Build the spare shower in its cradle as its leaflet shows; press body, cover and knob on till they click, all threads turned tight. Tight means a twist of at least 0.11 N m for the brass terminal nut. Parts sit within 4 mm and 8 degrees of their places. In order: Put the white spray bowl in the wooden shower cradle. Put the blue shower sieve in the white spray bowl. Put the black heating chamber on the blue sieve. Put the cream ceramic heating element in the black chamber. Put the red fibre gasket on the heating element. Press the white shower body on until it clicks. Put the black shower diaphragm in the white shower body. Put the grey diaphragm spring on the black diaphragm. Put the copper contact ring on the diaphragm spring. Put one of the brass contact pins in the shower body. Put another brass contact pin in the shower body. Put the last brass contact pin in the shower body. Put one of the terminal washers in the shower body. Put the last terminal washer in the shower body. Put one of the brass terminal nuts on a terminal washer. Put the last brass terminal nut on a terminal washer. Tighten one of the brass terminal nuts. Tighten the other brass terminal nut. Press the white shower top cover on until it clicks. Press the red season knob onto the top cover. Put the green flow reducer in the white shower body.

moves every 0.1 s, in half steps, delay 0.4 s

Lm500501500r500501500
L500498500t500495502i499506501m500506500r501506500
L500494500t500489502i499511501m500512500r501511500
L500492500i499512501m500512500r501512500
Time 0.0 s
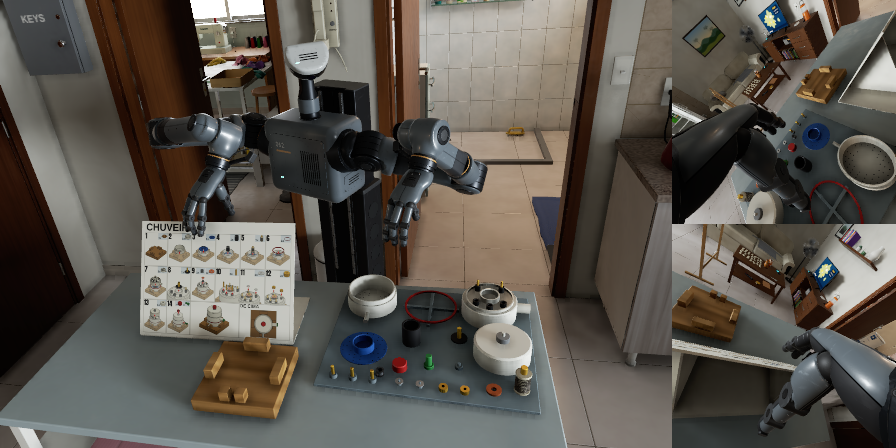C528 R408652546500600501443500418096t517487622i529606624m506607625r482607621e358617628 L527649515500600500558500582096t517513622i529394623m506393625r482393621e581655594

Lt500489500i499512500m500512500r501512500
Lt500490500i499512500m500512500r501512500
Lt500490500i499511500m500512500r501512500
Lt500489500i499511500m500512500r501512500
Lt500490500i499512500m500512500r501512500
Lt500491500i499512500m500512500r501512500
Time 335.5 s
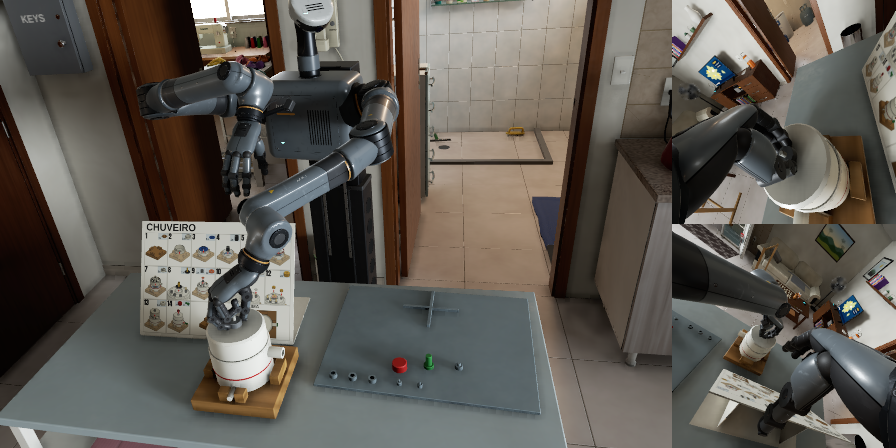C528 R441619533500600500468500405096t517487622i529606623m506607625r482607621e369585596 L432671467500600500591500542021t517473623i525436625m506435624r486458557e511606541

hold
L500526500
L500518500
L500512500
L500506500
L499504502
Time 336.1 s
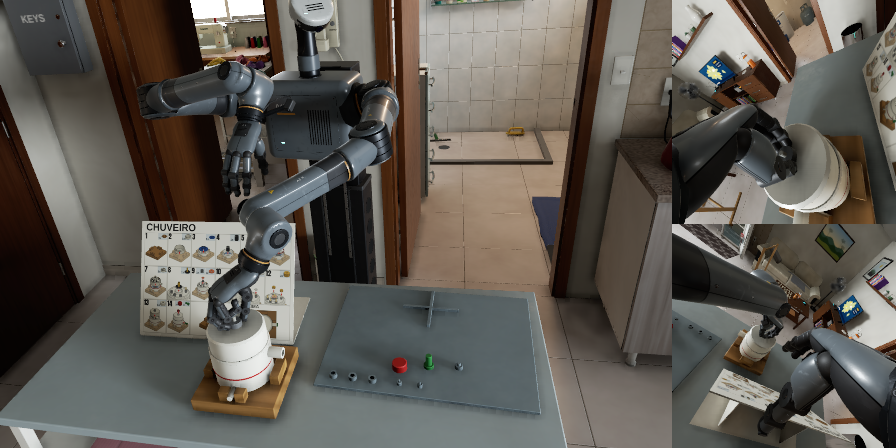C528 R441619533499600500468500405096t517487622i529606623m506607625r482607621e369585596 L432671467500600500591500542021t517473623i525436625m506435624r486458557e511606541

L499504502
hold
hold
L500504500500498500500
hold
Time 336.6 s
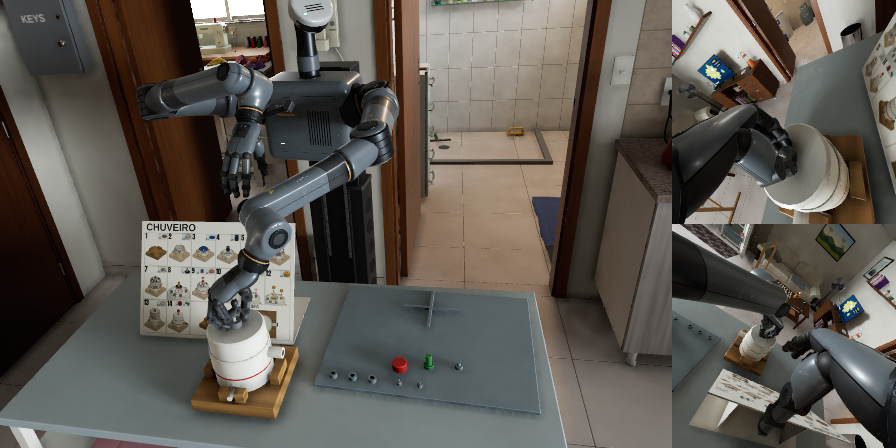C528 R441619532500600500468500405096t517487622i529606623m506607625r482607621e369585596 L432671467500600500591500542021t517473623i525436625m506435624r486458557e512606541

L501504498500498500500
Lt503476492i499513496m500512495
L501502498t501492498i500504499m500504499
L501500498t500501500i500499500m500499500
L501498498t500501500i500499500m500499500
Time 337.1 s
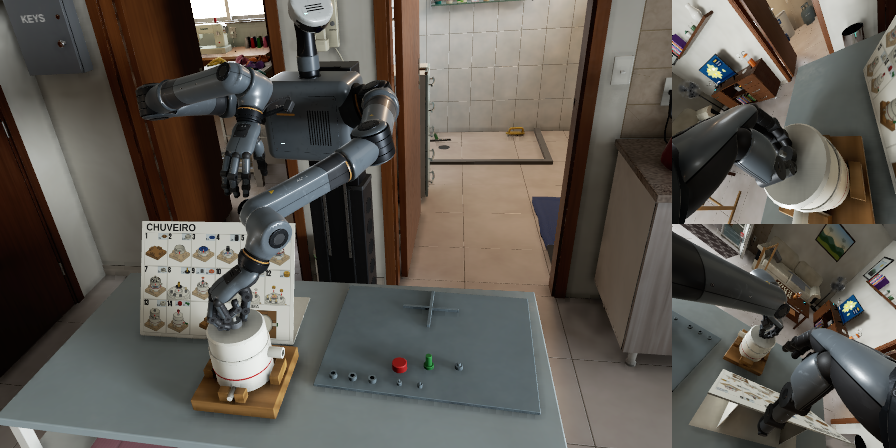C528 R441619532500600500468500405096t517487622i529606623m506607625r482607621e369585596 L432671467500600500590500543021t517473623i525436625m506435624r486458557e512605541

L500498500t500501500i500498500m500498500
Lt500501500i500498500m500498500
L500498500t500504500i501494500m500494500r500501501
Lt500508500i501491500m500492500r500501505
L500498500t500506500i501493500r500502506
Lt500503500m500497500r500501506
Lr500501505
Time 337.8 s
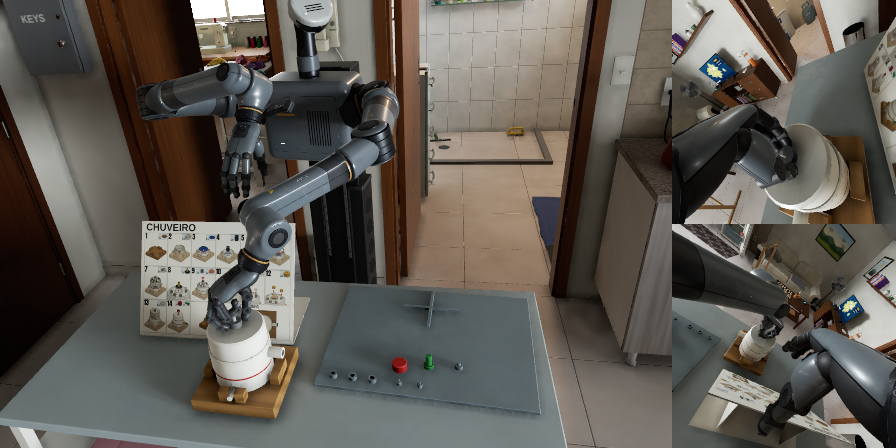C528 R441619532500600500468500405096t517487622i529606623m506607625r482607621e369585596 L432671467500600500590500544027t517476624i525433625m506432625r486458557e512605541

L500496500t500499500
L500480500r500500502
L504460502t500502500i500498500m500497500
Re500500500 L519446501t500504500i500496500m500496500e527464498
L540446503
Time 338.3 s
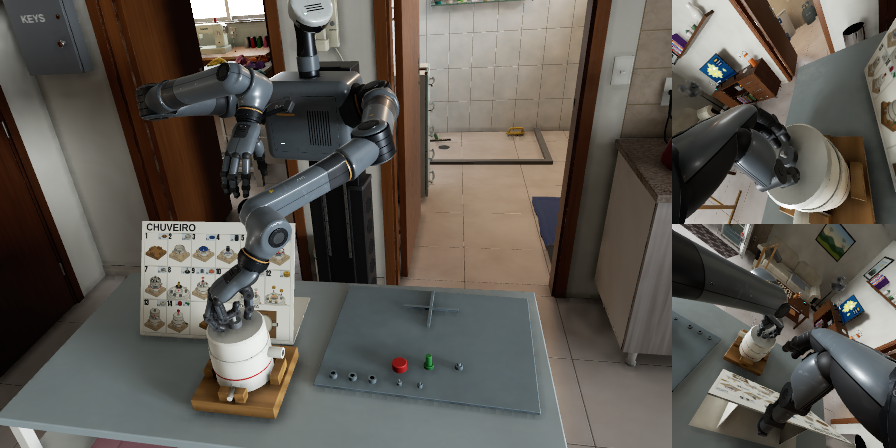C528 R441619532500600500468500405096t517487622i529606623m506607625r482607621e369585596 L432671467500600500590500544041t516482624i526425625m506425625r487460565e512605541

L568480504
L589520504
L598540504
L596542503e572506515
L596542503e564508513
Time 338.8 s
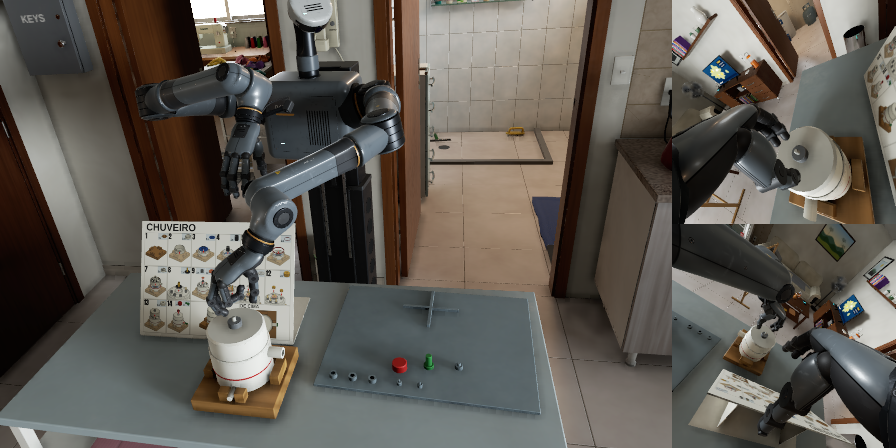C528 R440619532500600500468500405096t517487622i529606623m506607625r482607621e369585596 L438660467500600500590500544047t517485624i526421625m506421625r487460566e518599541

L595540505501502498500e559510515
L595542505e555512518
L595542505e552512521
L595542505
L596542503
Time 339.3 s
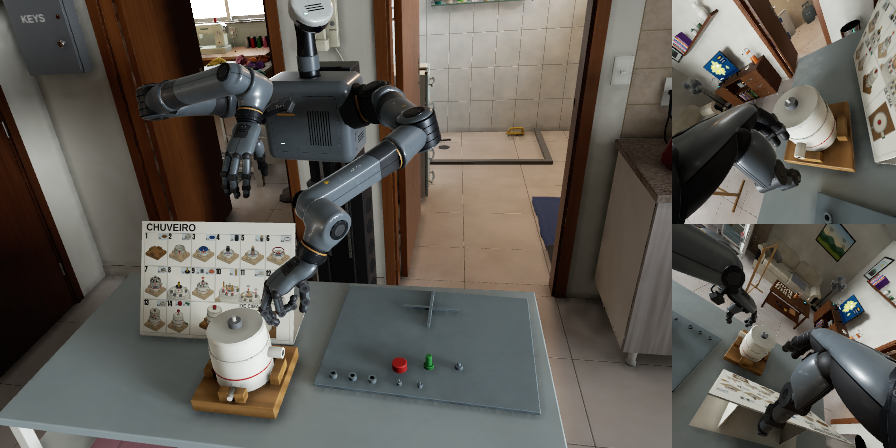C528 R441619532500600501468500405096t517487622i529606623m506607625r482607621e369585596 L464670468500600500590500544048t516485623i526421625m506421625r487460566e539600543

L594542502
L595542505
L595540505e531516519
L594540504500502500500e524514516
L585544503
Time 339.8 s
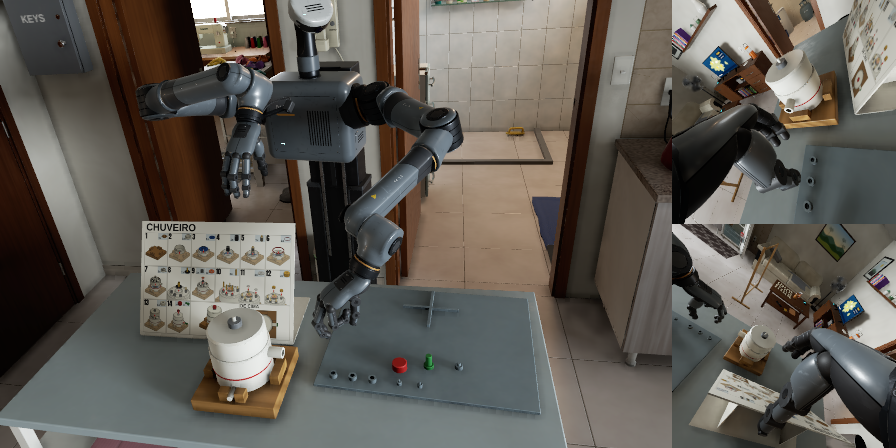C528 R441619532500600500468500405096t517487622i529606623m506607625r482607621e369585596 L490682469501600500590499543048t516485623i526421625m506421625r487460566e553604549

L575548503
L549550503
L526550500
L509540499
L502528501
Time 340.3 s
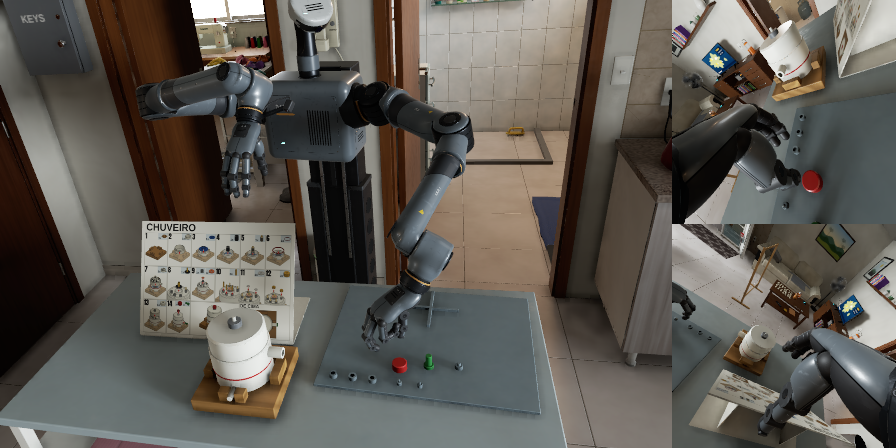C528 R441619532500600500468500405096t517487622i529606623m506607625r482607621e369585596 L515694470501600500591499542048t516485623i526421625m506421625r487460566e561609554

L499516502
L500510500
hold
hold
hold
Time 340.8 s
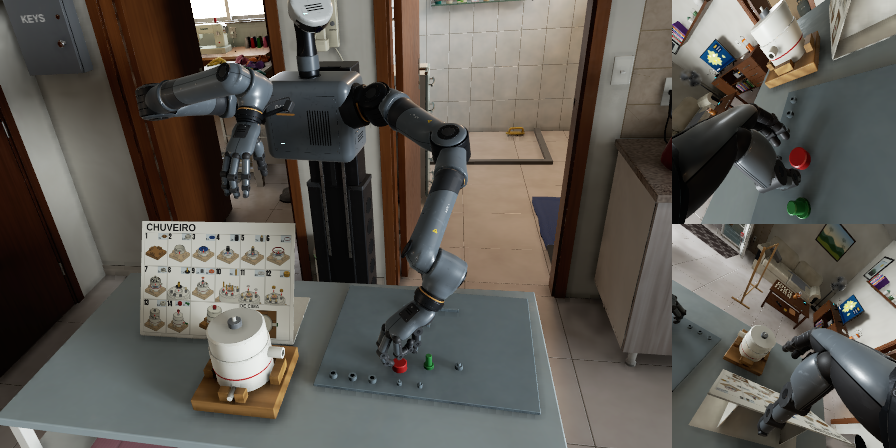C528 R441620532500600500468500405096t517487622i529606623m506607625r482607621e369585596 L521704470501600500591499542048t516485623i526421625m506421625r487460566e560616554

hold
hold
L500498500
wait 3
L495512507
L491526511
L492534508
L497530501
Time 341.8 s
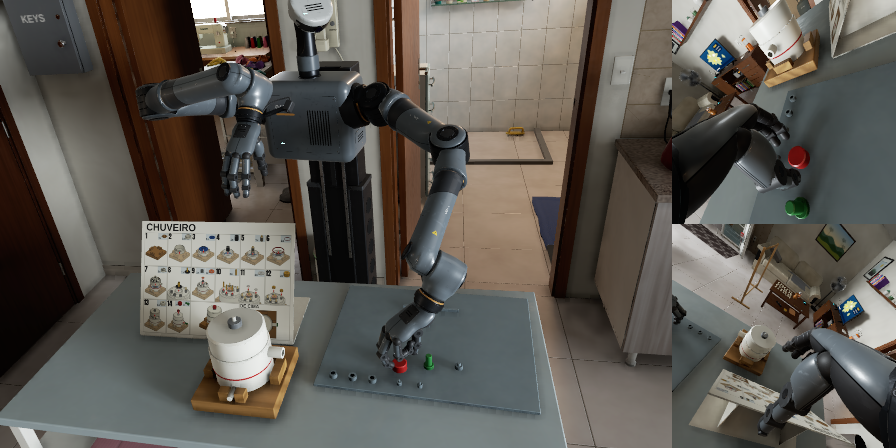C528 R441619532500600500468500405096t517487622i529606623m506607625r482607621e369585596 L521705470501600500591499542048t516485623i526421625m506421625r487460566e559617554

L500520500e489504495
Le496496498
L500498500
Lt500496500i500503500m500503500
Lt500494500i500505500m500506500
